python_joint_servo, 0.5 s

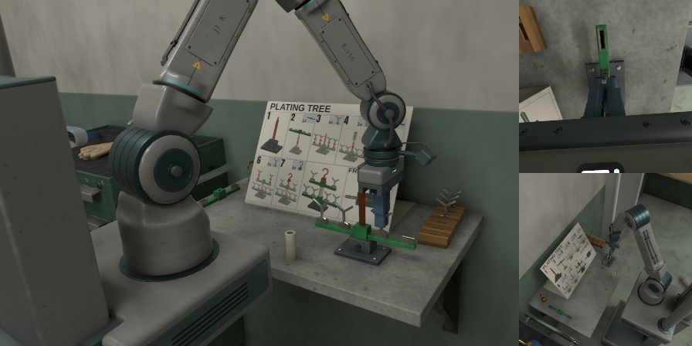R joints 11 32 -23 122 23 31 39, 420 -217 87, -1 0 -100, -100 0 1, 4. Torso joints 586. Base. Camera -352 -546 477, 73 60 -32, 61 -79 -8
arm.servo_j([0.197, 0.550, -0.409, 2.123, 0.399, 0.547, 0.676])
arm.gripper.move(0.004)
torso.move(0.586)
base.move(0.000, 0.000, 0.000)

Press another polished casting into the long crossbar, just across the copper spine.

arm.servo_j([0.207, 0.568, -0.397, 2.121, 0.410, 0.532, 0.668])
arm.gripper.move(0.000)
